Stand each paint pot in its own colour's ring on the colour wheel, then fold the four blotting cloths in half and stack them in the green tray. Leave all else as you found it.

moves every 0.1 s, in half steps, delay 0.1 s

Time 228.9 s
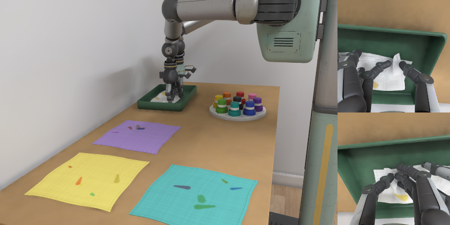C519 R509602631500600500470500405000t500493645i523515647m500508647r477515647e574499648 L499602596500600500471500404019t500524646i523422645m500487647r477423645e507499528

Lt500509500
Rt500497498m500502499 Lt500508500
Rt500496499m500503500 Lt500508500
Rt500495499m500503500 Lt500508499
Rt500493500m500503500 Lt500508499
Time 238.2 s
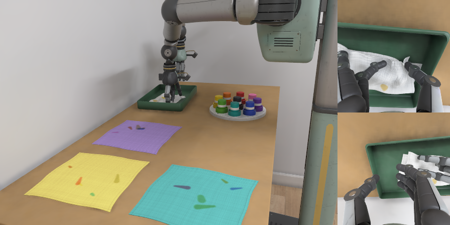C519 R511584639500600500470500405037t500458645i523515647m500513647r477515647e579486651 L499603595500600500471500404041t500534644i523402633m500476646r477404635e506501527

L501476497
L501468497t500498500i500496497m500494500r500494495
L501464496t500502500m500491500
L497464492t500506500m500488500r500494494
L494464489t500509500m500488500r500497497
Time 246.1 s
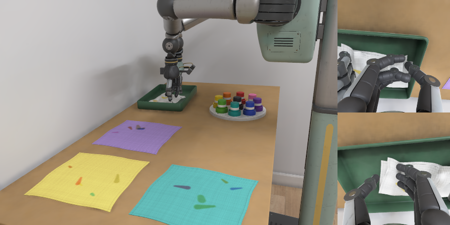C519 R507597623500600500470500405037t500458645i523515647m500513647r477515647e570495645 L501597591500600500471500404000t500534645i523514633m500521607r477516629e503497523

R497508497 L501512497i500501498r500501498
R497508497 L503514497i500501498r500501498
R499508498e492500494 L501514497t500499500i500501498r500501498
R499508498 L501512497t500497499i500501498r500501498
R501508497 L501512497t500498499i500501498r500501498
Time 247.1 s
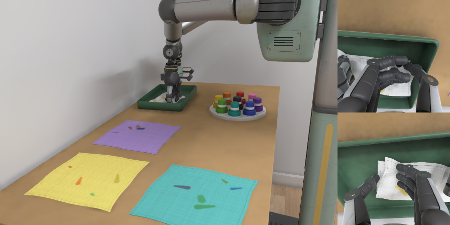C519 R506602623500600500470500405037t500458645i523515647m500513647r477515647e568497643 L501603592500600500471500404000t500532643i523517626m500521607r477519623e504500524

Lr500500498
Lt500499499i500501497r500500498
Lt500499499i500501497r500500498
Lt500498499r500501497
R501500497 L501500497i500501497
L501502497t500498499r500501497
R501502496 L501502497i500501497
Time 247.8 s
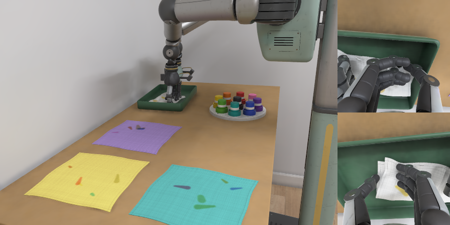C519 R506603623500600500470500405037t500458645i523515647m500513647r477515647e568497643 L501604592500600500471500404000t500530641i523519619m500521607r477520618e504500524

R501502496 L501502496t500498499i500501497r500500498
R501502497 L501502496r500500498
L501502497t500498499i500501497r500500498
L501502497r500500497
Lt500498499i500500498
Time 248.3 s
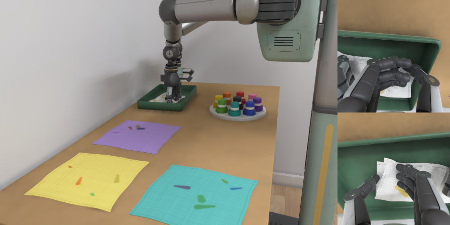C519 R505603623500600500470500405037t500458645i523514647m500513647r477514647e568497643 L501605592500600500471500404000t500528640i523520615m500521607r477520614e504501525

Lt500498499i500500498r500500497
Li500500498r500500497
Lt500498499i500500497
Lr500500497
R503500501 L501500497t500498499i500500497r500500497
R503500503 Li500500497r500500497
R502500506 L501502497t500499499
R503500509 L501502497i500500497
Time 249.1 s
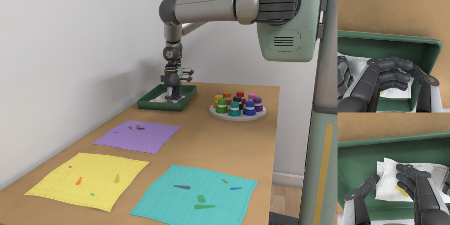C519 R506603623500600500470500405037t500458645i523514647m500513647r477514647e568497643 L501605592500600500471500404000t500525638i523521609m500521607r477521607e504501525

R504502511 L501502497
R504500511 L501502497
R504500511 L501502497i500500499
R502502512
R501500510
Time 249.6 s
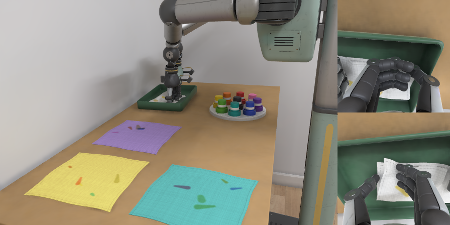C519 R506603626500600500470500405037t500458645i523514647m500513647r477515647e569497644 L501606591500600500471500404000t500524637i523521607m500521607r477521607e504502525

R503500509 L501502497
R503500509
R504500511
R504502511
R503500509
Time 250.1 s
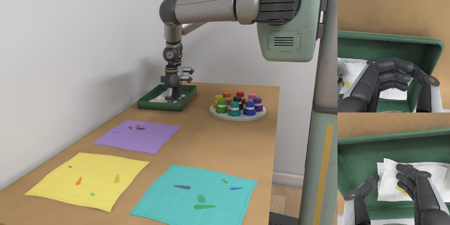C519 R506603629500600500470500405037t500458645i523515647m500513647r477515647e570497645 L501606591500600500471500404000t500523636i523521606m500521607r477521607e504502525

R503500509
R504502511 L501502497
R504500511
R503500509
R503502508
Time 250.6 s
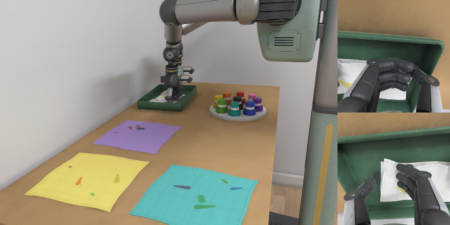C519 R507603632500600500470500405037t500458645i523515647m500513647r477515647e571497646 L501606592500600500471500404000t500523636i523521606m500521607r477521607e505502525

R502502506
hold
hold
R503500501
hold
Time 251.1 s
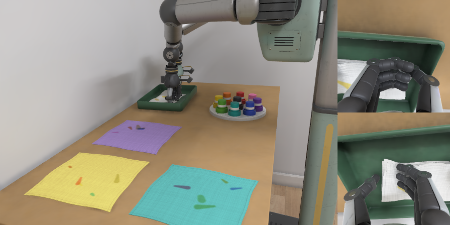C519 R507603633500600500470500405037t500458645i523515647m500513647r477515647e571497646 L501606592500600500471500404000t500523636i523521606m500521607r477521607e505502525

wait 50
R503502501
R503502503
R504500507
R503500509
R503502509 Lt500501501
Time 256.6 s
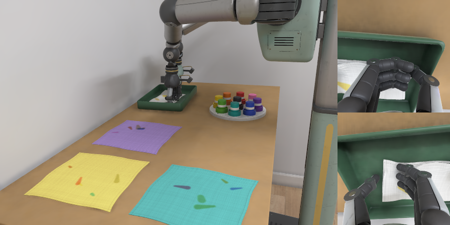C519 R507603634500600500470500405037t500458645i523515647m500513647r477515647e572497646 L501606592500600500471500404000t500522636i523521606m500521607r477521607e505502525

R503502509
R503500509
R503500509
R503502509
R503502509
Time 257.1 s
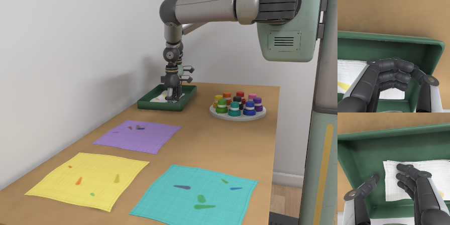C519 R507603637500600500470500405037t500458645i523515647m500513647r477515647e572497647 L501606592500600500471500404000t500522636i523521606m500521607r477521607e505502525

R503500509
R503500508
R503502508 L501502496
R502502506 Lt500502501
R503500503
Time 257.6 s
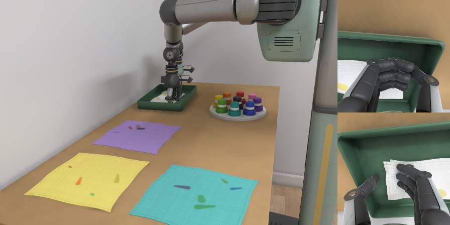C519 R507603639500600500470500405037t500458645i523516647m500513647r477515647e573497647 L501606592500600500471500404000t500521636i523521606m500521607r477521607e505502525

hold
hold
hold
R502496499 L501494497
R502488499 L501484497
R501478497 L499470498
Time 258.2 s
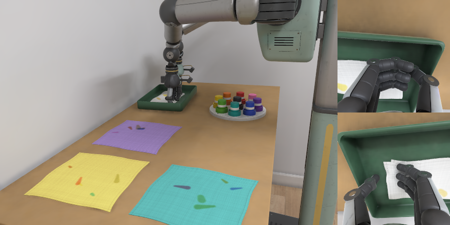C519 R508603640500600500470500405037t500458645i523515647m500513647r477515647e573497648 L501605592500600500471500404000t500522636i523521606m500521607r477521607e504501525

R501470496 L501460496
R503464495 L501454496
R503460495 L500450494
R503462495 L498452488
R504464492 L496454480
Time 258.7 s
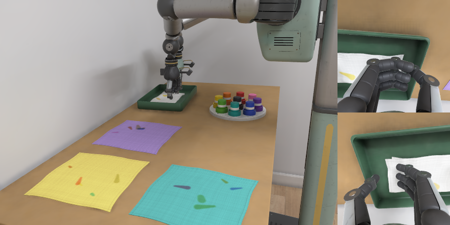C519 R508594640500600500470500405037t500458645i523514647m500513647r477515647e575492649 L501594591500600500471500404000t500523637i523521606m500521607r477521607e502494522

R506464492 L494460470e488466477
R509464489 L492462465e489456474
R510462486 L492464463e489464472
R510464486 L490466463e488472470
R508466487 L490468465
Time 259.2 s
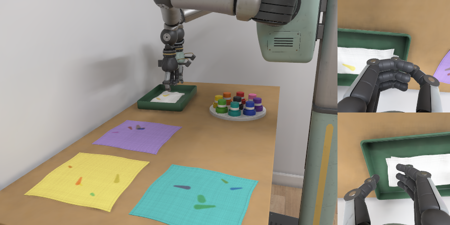C519 R510585637500600500470500405037t500458645i523514647m500513647r477515647e578487650 L499584583500600500471500404000t500523637i523521606m500521607r477521607e498484513

R508472487e501474496 L493472467
R507476489e497470492 L495478474
R506482492e496480493 L496484480
hold
L501496496
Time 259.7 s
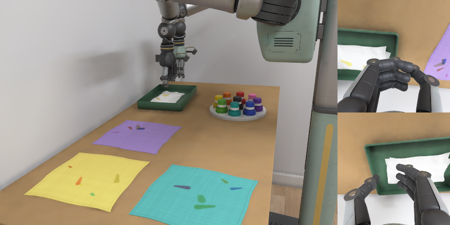C519 R511579635500600500470500405037t500458645i523514647m500513647r477515647e579482650 L496578577500600500471500404000t500523637i523521606m500521607r477521607e496481507

hold
hold
L502500499t500521508i500485523m500488522r500485523
Lt500534508i500426544m500467540r500426544
L503500501t500527506i500379517m500469535r500379516
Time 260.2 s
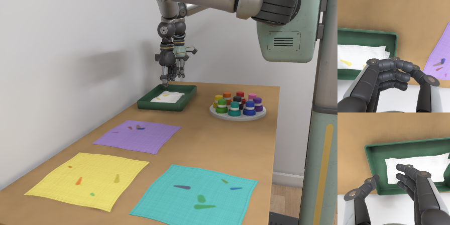C519 R511579635500600500470500405037t500458645i523514647m500513647r477515647e579482650 L497579577500600500471500404000t500532642i523514621m500516620r477514622e496481508

L503502501t500515502i500395495m500479518
L505502503t500507500
L506504504t500504500r500481487
L504504505t500500499
L504504507t500494499
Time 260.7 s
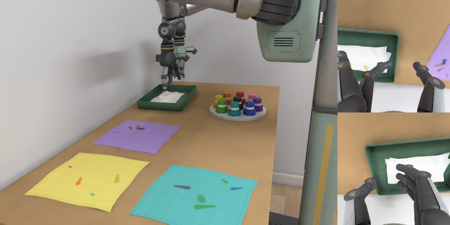C519 R511579635500600500470500405037t500458645i523514647m500513647r477515647e579482650 L497579579500600500471500404049t500556646i523398630m500489647r477398630e497482509

L506504506t500491499
L507506508t500489500
L505506509t500489500
L505506509t500488500
L504506507t500488500
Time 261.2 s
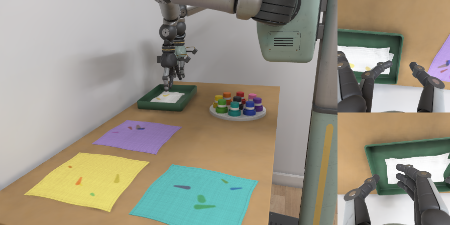C519 R511579635500600500470500405037t500458645i523514647m500513647r477515647e579482650 L498581582500600500471500404037t500544645i523398629m500489647r477397629e498483513

L506506506t500488500
L506508506t500488500
L504508507t500488500
L504508505t500488500
L506508504t500487500
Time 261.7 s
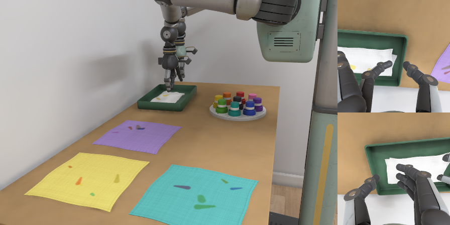C519 R511579635500600500470500405037t500458645i523514647m500513647r477515647e579482650 L499584584500600500471500404020t500527645i523398629m500489647r477397629e499485515

L504510505t500487500
L504510505t500497499m500504498r500501501
L503510503t500499500m500499500r500500501
L503510503t500497500
L503510503t500495499m500504499r500501501
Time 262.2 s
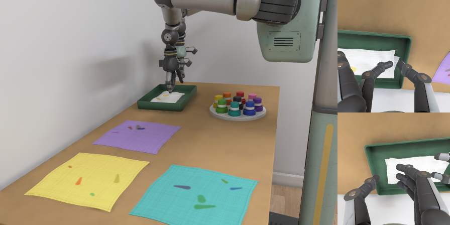C519 R511579635500600500470500405037t500458645i523514647m500513647r477515647e579482649 L500587586500600500471500404009t500517645i523398629m500490646r477397629e500487517

L505512503t500491497i500503502m500512495r500504503
L503512501t500498500i500500499m500499501r500499499
L502512499i500499499r500496497
L502510499m500494502r500497498
L504512499r500497497
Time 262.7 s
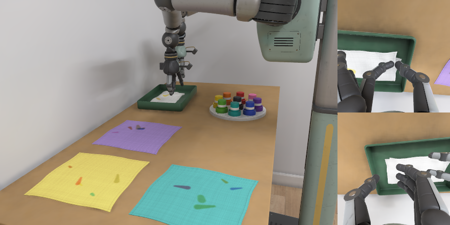C519 R511579635500600500470500405037t500458645i523514647m500513647r477515647e579482649 L501590587500600500471500404004t500512645i523398629m500491646r477399631e501490519

L502512499r500499499
L501512497m500499500r500498498
L501510497
L501510497
L502510499
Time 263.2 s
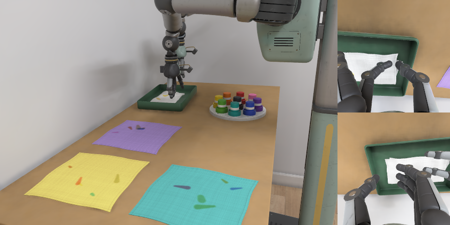C519 R511579635500600500470500405037t500458645i523514647m500513647r477515647e579482649 L501594588500600500471500404006t500513645i523397629m500489646r477399631e501492520

L502508499
L501506497
L501504497
L501502497
L501502497
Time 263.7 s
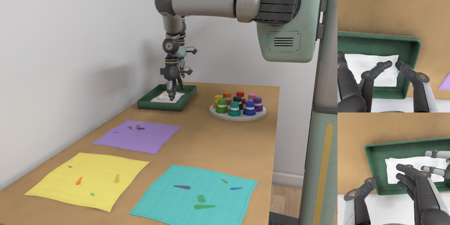C519 R511579635500600500470500405037t500458645i523514647m500513647r477515647e579482649 L501596588500600500471500404006t500513645i523397629m500489646r477399631e501493520

hold
hold
hold
L502502499
L503508501
L503514501
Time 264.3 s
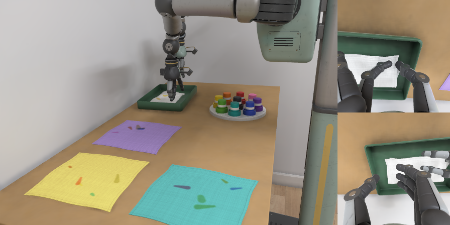C519 R511579635500600500470500405037t500458645i523514647m500513647r477515647e579482649 L501597588500600500471500404006t500513645i523397629m500489646r477399631e502494521

L501518502
L503520501
L502520499
L501518497
L501512497
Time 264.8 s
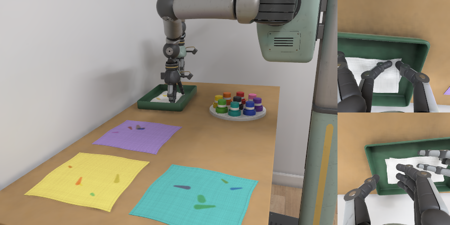C519 R511579635500600500470500405037t500458645i523514647m500513647r477515647e579482650 L501602589500600500471500404006t500513645i523397629m500489646r477399631e503498522

L501506497
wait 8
Lm500500501
hold
hold
hold
Lm500499500
L498502494
L497500492
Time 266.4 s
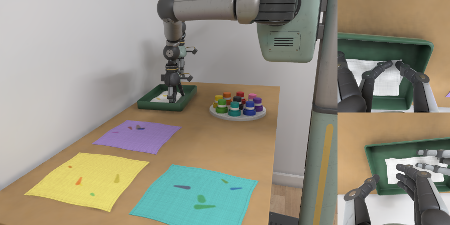C519 R511579635500600500470500405037t500458645i523514647m500513647r477515647e579482649 L501604589500600500471500404006t500513645i523397629m500490647r477399631e503499522

L497500491
L496500489
L496500489
L496500489
L496500489
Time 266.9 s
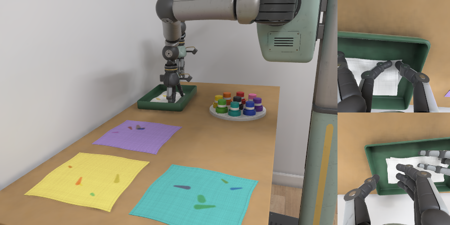C519 R511579635500600500470500405037t500458645i523514647m500513647r477515647e579482649 L500604588500600500471500404006t500512645i523397629m500489647r477399631e501498521

L496500489
L496500489
L496500489
L496500489
L497500491t500501500
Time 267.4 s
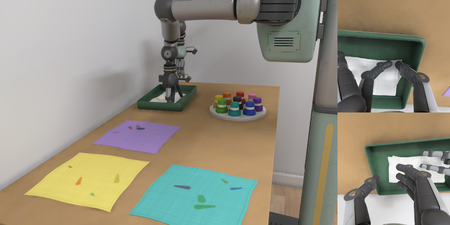C519 R511579635500600500470500405037t500458645i523514647m500513647r477515647e579482649 L499604586500600500471500404006t500512645i523397629m500489647r477399631e500498519

hold
Lt500502501
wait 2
L501492496t500502501
L501482496
L501470497
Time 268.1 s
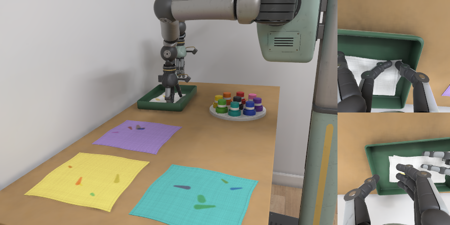C519 R511579635500600500470500405037t500458645i523514647m500513647r477515647e579482649 L498603585500600500471500404006t500513645i523397629m500489647r477399631e500497518

L501460497t500500499
L501456496
L502454493
L499456492
L499458485
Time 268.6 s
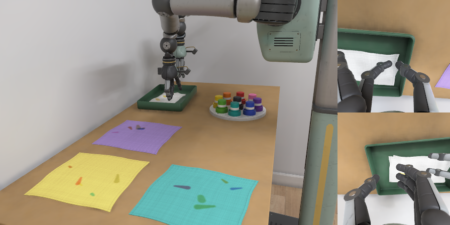C519 R511579635500600500470500405037t500458645i523514647m500513647r477515647e579482649 L498592584500600500471500404007t500513645i523397629m500489647r477399631e499491516

L498458482
L497462480
L496470482
L500478487
L501488491
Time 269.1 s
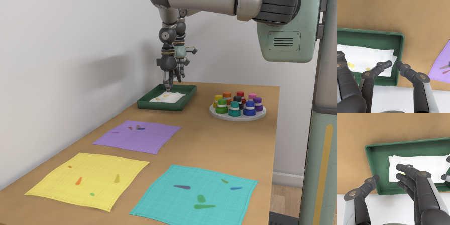C519 R511579635500600500470500405037t500458645i523514647m500513647r477515647e579482650 L497583580500600500471500404007t500513644i523397629m500489647r477399631e497486511

L501496496
hold
hold
B500501500
B503509500
